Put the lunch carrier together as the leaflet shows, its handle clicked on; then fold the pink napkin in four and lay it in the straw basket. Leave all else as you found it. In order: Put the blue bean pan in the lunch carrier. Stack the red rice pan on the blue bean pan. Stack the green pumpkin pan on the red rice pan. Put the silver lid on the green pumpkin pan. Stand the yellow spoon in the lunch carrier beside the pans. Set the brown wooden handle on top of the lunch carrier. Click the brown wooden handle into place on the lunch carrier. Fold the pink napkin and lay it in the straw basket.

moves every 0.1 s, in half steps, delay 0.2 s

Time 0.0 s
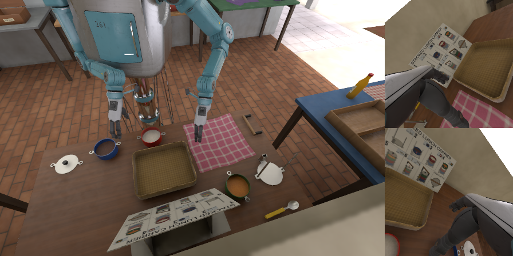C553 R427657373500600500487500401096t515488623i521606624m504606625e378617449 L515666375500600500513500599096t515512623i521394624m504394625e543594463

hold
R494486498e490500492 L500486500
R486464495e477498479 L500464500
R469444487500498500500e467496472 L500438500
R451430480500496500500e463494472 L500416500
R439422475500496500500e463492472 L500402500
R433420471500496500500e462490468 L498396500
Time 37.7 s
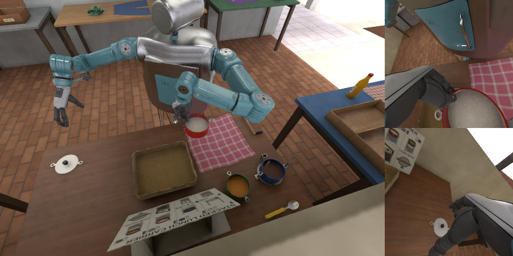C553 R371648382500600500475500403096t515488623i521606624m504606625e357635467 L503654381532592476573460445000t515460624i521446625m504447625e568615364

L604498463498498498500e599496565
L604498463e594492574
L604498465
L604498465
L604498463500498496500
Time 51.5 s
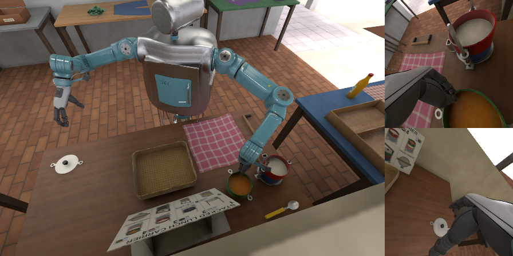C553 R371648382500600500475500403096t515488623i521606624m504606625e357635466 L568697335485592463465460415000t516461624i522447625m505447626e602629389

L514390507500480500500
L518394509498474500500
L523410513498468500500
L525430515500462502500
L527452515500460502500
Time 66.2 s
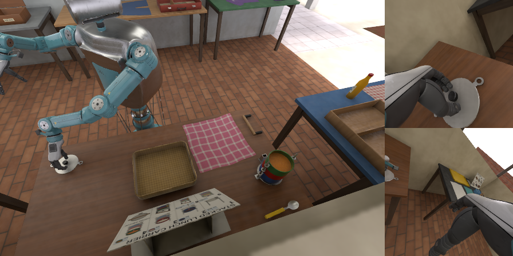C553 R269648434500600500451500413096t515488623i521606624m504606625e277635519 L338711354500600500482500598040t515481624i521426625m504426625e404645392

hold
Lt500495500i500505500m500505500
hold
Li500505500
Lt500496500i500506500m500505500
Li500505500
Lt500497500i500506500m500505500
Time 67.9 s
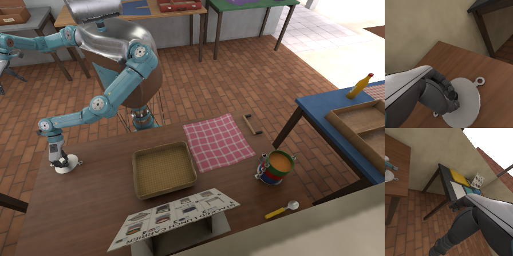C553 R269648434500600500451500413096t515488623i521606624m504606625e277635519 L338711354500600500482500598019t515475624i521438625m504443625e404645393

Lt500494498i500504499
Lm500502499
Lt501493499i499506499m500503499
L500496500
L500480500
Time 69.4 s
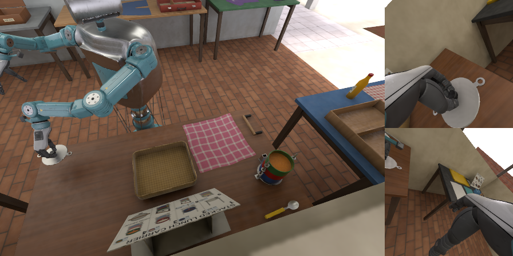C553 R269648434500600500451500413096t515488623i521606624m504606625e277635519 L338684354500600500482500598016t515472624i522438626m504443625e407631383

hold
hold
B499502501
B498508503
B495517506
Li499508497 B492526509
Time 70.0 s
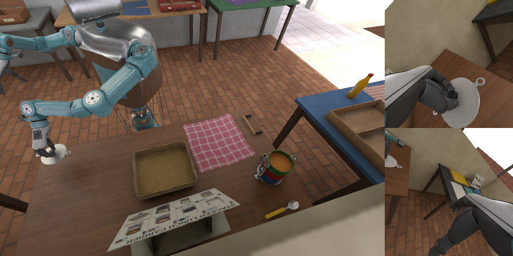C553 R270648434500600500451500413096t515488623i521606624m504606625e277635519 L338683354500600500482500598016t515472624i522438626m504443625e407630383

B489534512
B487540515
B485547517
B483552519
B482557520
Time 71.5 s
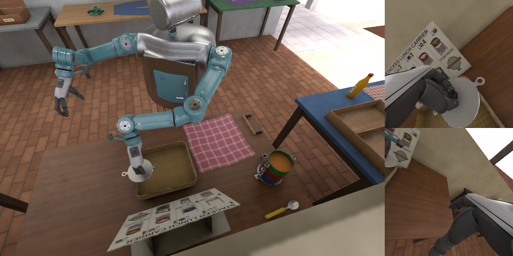C553 R369648397499600500471500404096t515488623i521606624m504606625e358635481 L452683333500600500462500592016t515472624i521438625m504443625e514630375

B489533512
B492525509
L498500500 B495516506
B498508503
hold
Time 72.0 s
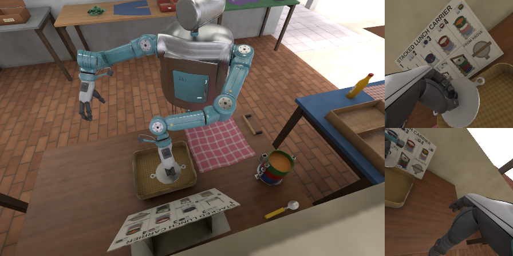C553 R396648391499600500476500403096t515488623i521606624m504606625e380635475 L482683331500600500457500590016t515472624i521438625m504443625e541630377

hold
hold
hold
L502496500
L506476500
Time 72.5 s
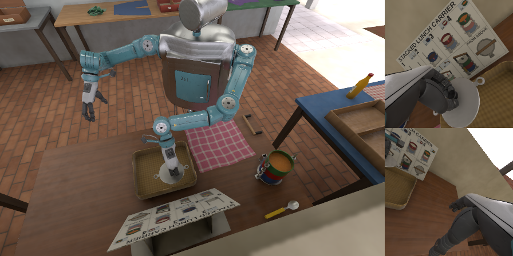C553 R397648390500600500476500403096t515488623i521606624m504606625e382635474 L484683331500600500457500590016t515472624i521438625m504443625e543630377

L514454501
L540440504
L566436505500502500500
L588444506e597468471
L600458507502502500500e607464477
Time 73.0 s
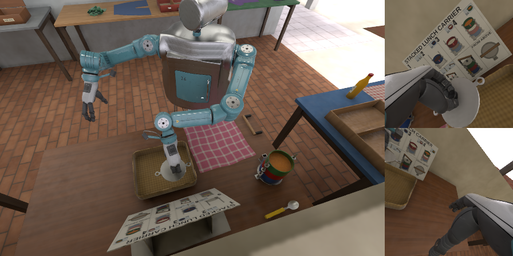C553 R397648390500600500476500403096t515488623i521606624m504606625e382635474 L489675332500600499457500590016t515472624i521438625m504443625e549627374

L606472507e612474489
L609480509502502498500e610488499
L611486509e611494509
L610492507502502500500e611496517
L610494507502502500500e607492525
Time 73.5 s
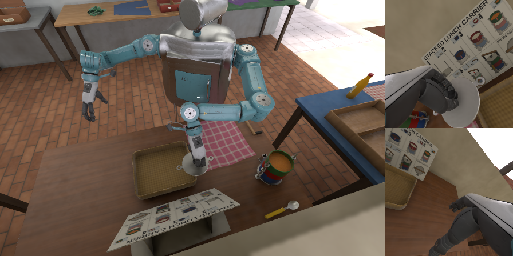C553 R398648390500600500476500403096t515488623i521606624m504606625e382635474 L515665333500600499459500591016t515472624i521438625m504443625e576621370

L611494509
L609492509500502500500
L609496509500504500500
L611496509
L610494507502502498500
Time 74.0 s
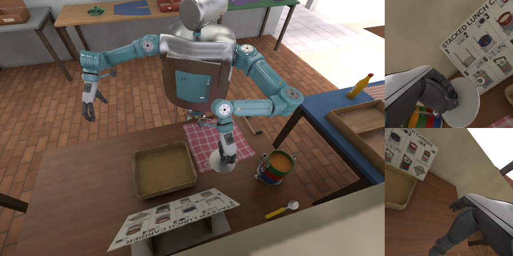C553 R398648390500600500476500403096t515488623i521606624m504606625e382635474 L544663336499600500460500592016t515472624i521438625m504443625e605620378

L608494507502502498500
L607494509
L607494509500502500500
L602496507
L600498507500502500500
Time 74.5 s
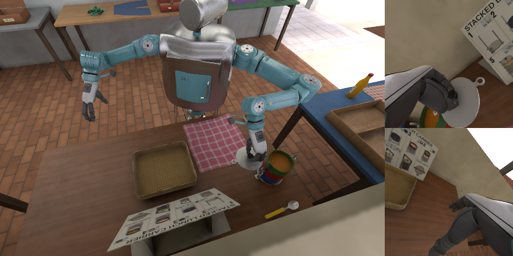C553 R398648390500600500476500403096t515488623i521606624m504606625e382635474 L573662338500600500463500593016t515472624i521438625m504443625e628617396

L596496505500502500500
L592498505500502500500
L586500506
L570502507500502500500
L550506504
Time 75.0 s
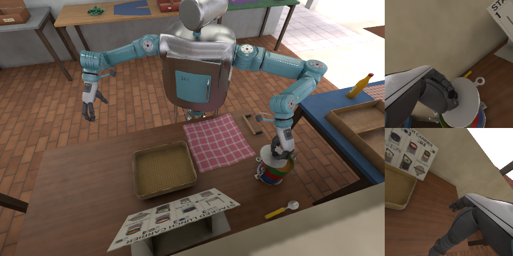C553 R398648390500600500476500403096t515488623i521606624m504606625e382635474 L599661340500600500465500594016t515472624i521438625m504443625e641612417

L526506503
L510502502
hold
hold
hold
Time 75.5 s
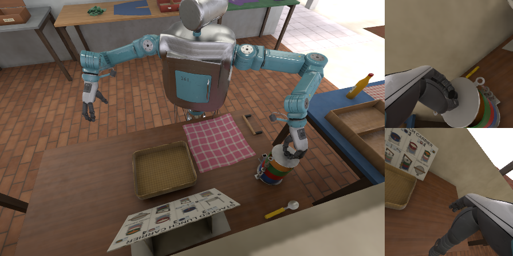C553 R398648390500600500476500403096t515488623i521606624m504606625e382635474 L611662341500600500466500594016t515472624i521438625m504443625e644610425

hold
L496498498
hold
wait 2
L498508500498498500500
L498516502
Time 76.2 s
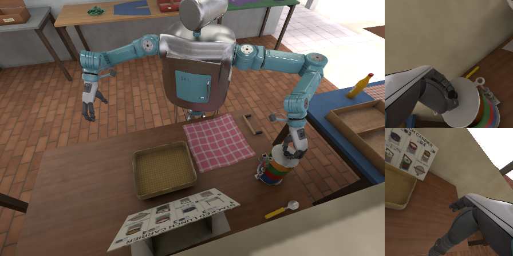C553 R398648390500600500476500403096t515488623i521606624m504606625e382635474 L610662341500600500465500594016t515472624i521438625m504443625e644610424

L500520502498496498500
L502518502498496498500
L500518502498498500500
L500520500
L500520500
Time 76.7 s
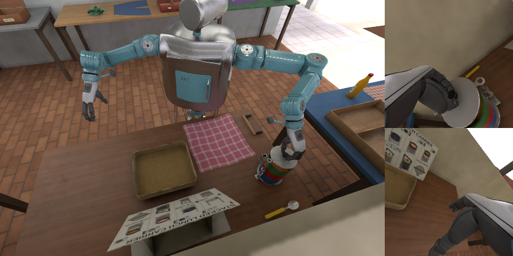C553 R398648390500600500476500403096t515488623i521606624m504606625e382635474 L610665341501600498463502593016t515472624i521438625m504443625e644610424

L500522502
L500518500t503490498i499509497
L500516500502498500500
hold
L500516500502500500500
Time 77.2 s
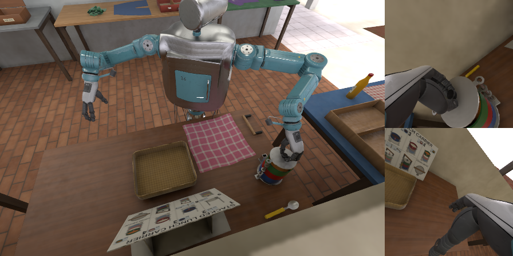C553 R397648391500600500476500403096t515488623i521606624m504606625e382635474 L610668341500600497463503593015t514472624i521439625m504444625e644610424

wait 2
L500504500
L500494500t505490498i500508498
L498486500500500500500
L498480500
L500484500
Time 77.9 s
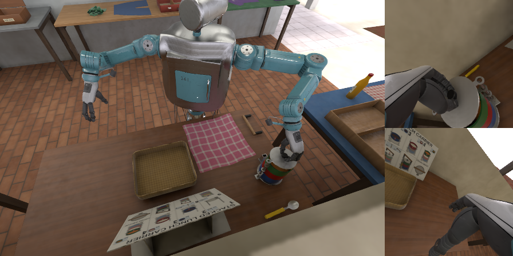C553 R398648390500600500476500403096t515488623i521606624m504606625e382635474 L610668341500600498463502593016t514472624i521439625m504444625e644610424

L500494500
hold
Lt500490497i499509497
hold
hold
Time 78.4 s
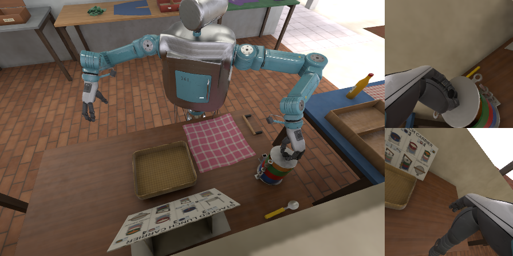C553 R398648390500600500476500403096t515488623i521606624m504606625e382635474 L610665341500600497463502593015t516472624i522438625m504444625e644610424

L504504500500506500500
L508506498502512498500
L508508500502514498500
L508508500502512498500
hold
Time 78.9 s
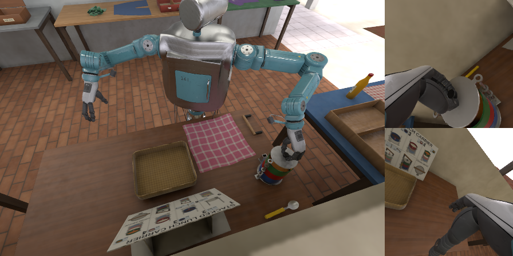C553 R398648390500600500476500403096t515488623i521606624m504606625e382635474 L611666341501600498468502595015t515472624i521438625m504444625e644610425

L502500500500502500500
hold
hold
L498504500500498500500
L498510502498496500500
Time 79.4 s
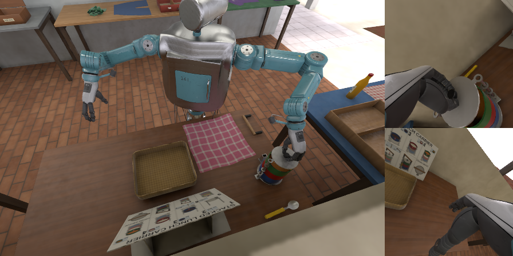C553 R398648390500600500476500403096t515488623i521606624m504606625e382635474 L612666341501600499472502596015t515472624i521438625m504444625e644609426

L500514504
L502514502
L500514500
L500514500
L500508500
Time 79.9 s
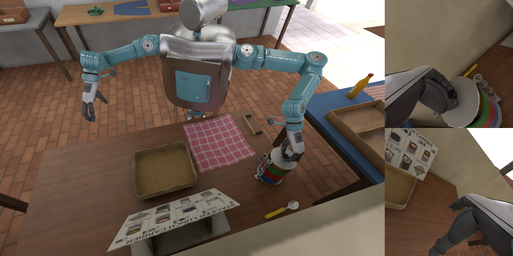C553 R398648390500600500476500403096t515488623i521606624m504606625e382635474 L612669341501600498470503595015t515472624i521438625m504444625e644609426

hold
hold
L500508500
L500516500502500500500
L500518500t500490498m501500500
L500516500
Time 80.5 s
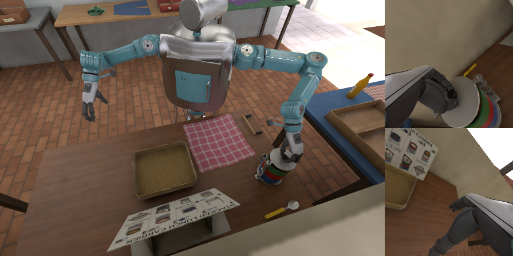C553 R398648390500600500476500403096t515488623i521606624m504606625e382635474 L612671341501600498470502595015t515472624i521438625m504444625e644610426

hold
L500502500
hold
hold
Lt500495499i500505499
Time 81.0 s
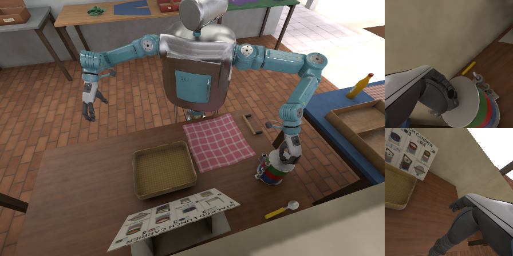C553 R398648390500600500476500403096t515488623i521606624m504606625e382635474 L612675341502600499470502595016t515472624i521438625m505444625e644610425

L500498500t500500499i500501500
Lt500501500i500499500m500499500
L500496500t500501500i500498500m500498500
L500496500t500502500i500498500m500497500
L500492500t500502500i500497500m500497500
L500474500t500507500i500492500m500487500
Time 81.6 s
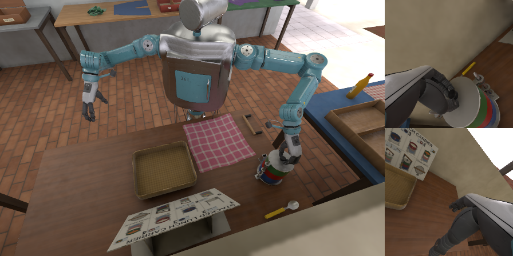C553 R398648390500600500476500403096t515488623i521606624m504606625e382635474 L612674341502600499470502595019t515474624i521436626m505442625e644610425

L500456500t500505500m500487500
L500448500t501503500
L500452500m499496500
L500472500
hold
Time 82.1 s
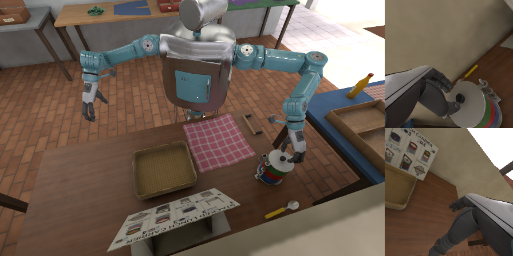C553 R398648390500600500476500403096t515488623i521606624m504606625e382635474 L612665341502600499470502595036t515479624i522428626m505428625e644609426

Lt500499500
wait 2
L494516498502498502500t500502500i500498500m500498500
L490532498504494504500
L492542498504496504500
L498544500502498502500
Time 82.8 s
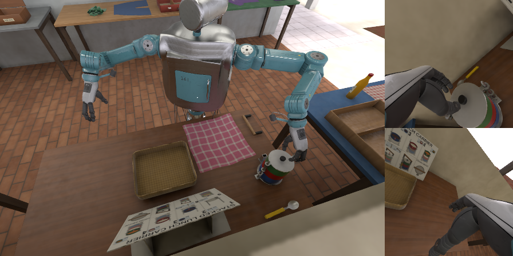C553 R398648390500600500476500403096t515488623i521606624m504606625e382635474 L612664341501600499470501595036t515479624i522428626m504427625e644609426

L498536500
L500526500
L500514500
hold
hold
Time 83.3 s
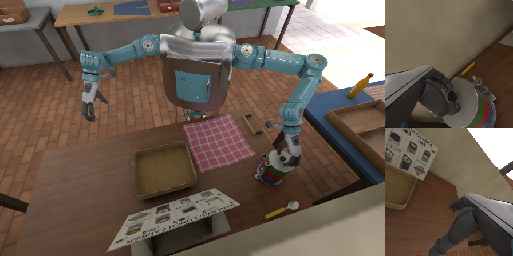C553 R398648390500600500476500403096t515488623i521606624m504606625e382635474 L610674341499600501467499595040t515480624i522426626m504426625e644611423

Lt500497500i500504500m500502500
Lt500495500i500506500m500505500
Lt500495500i500506500
Lt500496500i500506499m500505500
Lt500496500i500506499m500505500
Lt500496500i500506500m500505500
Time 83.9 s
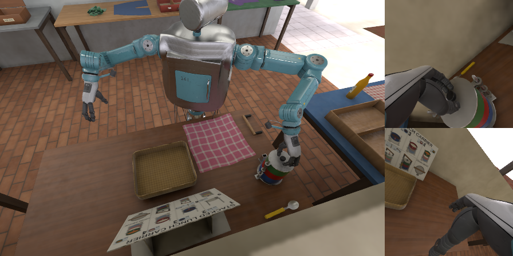C553 R398648390500600500476500403096t515488623i521606624m504606625e382635474 L610674341499600501468499595031t515476624i522432626m504430625e644611423

Lt500496500m500505500
Lt500496500i500504500m500505500
Lt500501500i499500500m500505500
Lm500505500
Lt500496499i500503499m500500499
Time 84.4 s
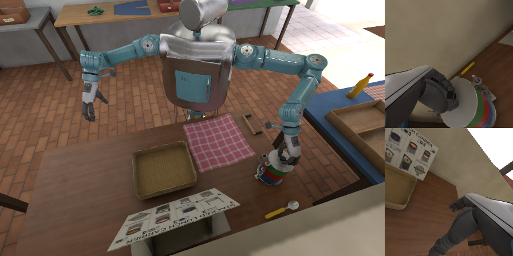C553 R398648390500600500476500403096t515488623i521606624m504606625e382635474 L610674341499600501468499595019t516472625i522438626m504437625e644611423

Lt500490498i500506498m500500499
Lt500491499i500505499m500499500
Lt500492498m500501499
Lt501493498i499505499m501502499
Lm501503499
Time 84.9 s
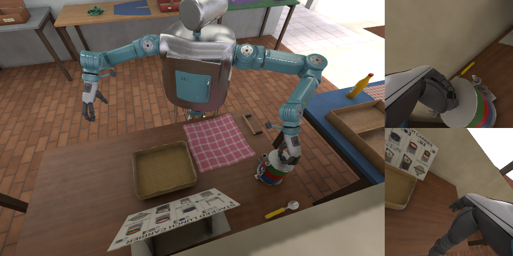C553 R398648390500600500476500403096t515488623i521606624m504606625e382635474 L610674341499600501467499595017t515471624i521439625m504438625e644611423

hold
hold
L500486500t501492498
L500468500
L500456500i500506498
L500452500
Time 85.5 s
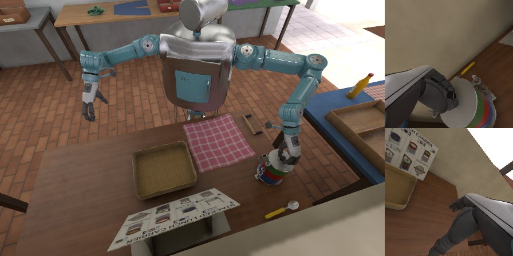C553 R398648390500600500476500403096t515488623i521606624m504606625e382635474 L610673341499600501467499595017t515471624i521439626m504438625e644611424

L500458500t501491498
L500466500t501490498i500507498m500503499
L500482500
hold
hold
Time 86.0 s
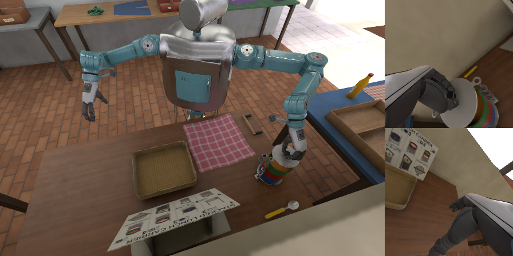C553 R398648390500600500476500403096t515488623i521606624m504606625e382635474 L610662341499600501467499595017t515471624i521440625m504438625e644609425

L504510500
L510518502498500498500
L512520501
L512516501498500498500
L506510502
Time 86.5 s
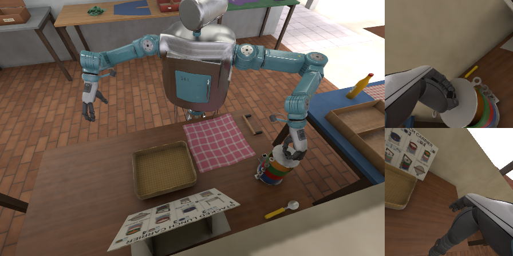C553 R398648390500600500476500403096t515488623i521606624m504606625e382635474 L611664341500600501467499595017t515470624i522440626m504438625e644609425

hold
L500500500
hold
Lt502490497m500504498
hold
hold
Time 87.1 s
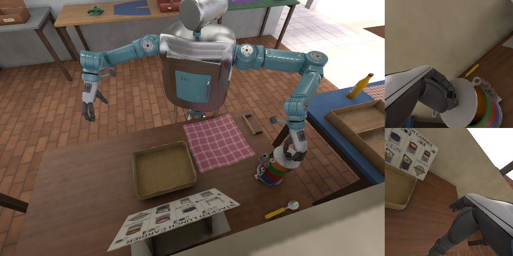C553 R398648390500600500476500403096t515488623i521606624m504606625e382635474 L613666341501600500467500595017t515470624i522440626m504438625e644609426

L500498496
L502498494
L502498496
hold
hold
